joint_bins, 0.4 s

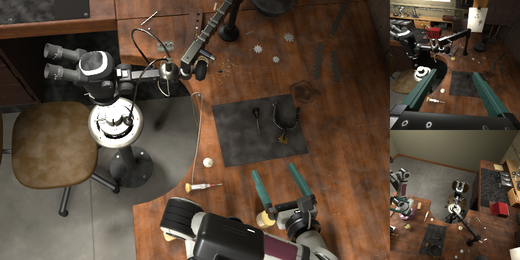R joints 115 -37 136 -5 147 9, 159 -92 1320, 88 9 -47, 8 -100 -4, 80. Camera -22 175 2221, 32 -10 -94, -13 -99 6

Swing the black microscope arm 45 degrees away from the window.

112 215 150 154 55 74 255
